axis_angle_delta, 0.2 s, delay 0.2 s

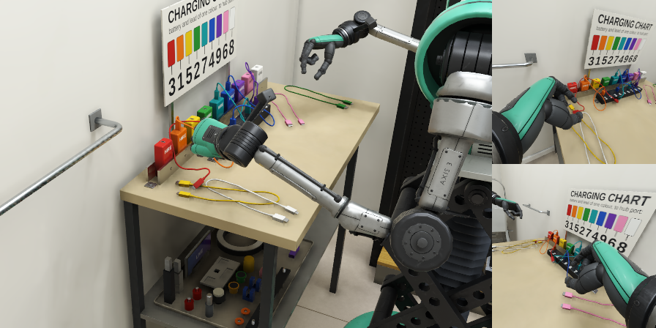R 455 -302 163, 6 62 -78, 79 45 42, 14, tips 15 26 124, 15 67 126, 6 43 74, -10 40 66, -21 39 59. L 483 204 168, 11 -72 -69, -97 7 -22, 12, tips 15 -28 124, 16 -66 126, 6 -43 74, -10 -40 66, -22 -39 60. Base. Camera 17 1188 744, 33 -80 -50, -91 -40 4

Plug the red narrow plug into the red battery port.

right position: 0.0 0.0 0.0; gripper: 1.4; thumb: 0.0 0.0 0.0; index: 0.0 0.1 0.0; middle: 0.0 0.0 0.0; ring: 0.0 0.0 0.0; little: 0.0 0.1 -0.1
left position: 0.7 -0.3 -0.2; rotation: 1.00 0.03 -0.04 2.0; gripper: 1.1; thumb: 0.0 0.0 0.0; index: 0.0 0.0 0.0; middle: 0.0 0.0 0.0; ring: 0.0 0.0 0.0; little: 0.0 0.0 0.0
